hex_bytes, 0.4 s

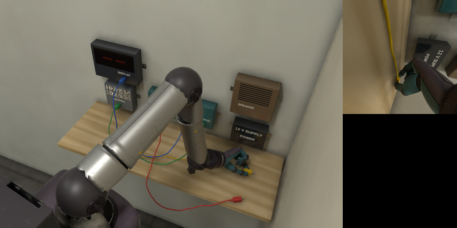R 286 978 759, 77 57 -27, 33 0 94, 3, tips 15 34 124, 16 61 125, 7 44 71, -10 40 63, -21 39 56. Base. Camera 990, 1 67 74, 100 -1 0

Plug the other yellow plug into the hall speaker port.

800800800800800800FFF8008008007FC7F27FF8018037C68028097CC7F480C7DC800800800
